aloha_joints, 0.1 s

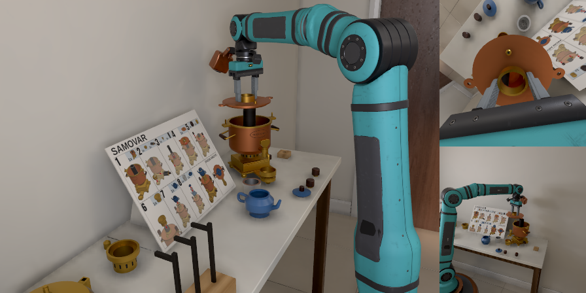R joints 25 5 86 0 89 -10, 646 -274 298, 0 1 -100, 27 96 1, 57. Camera -110 721 564, 63 -70 -33, -76 -65 -4
[0.440, 0.084, 1.503, 0.005, 1.556, -0.170, 0.52]

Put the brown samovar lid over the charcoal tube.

[0.492, 0.166, 1.409, 0.004, 1.560, -0.143, 0.47]
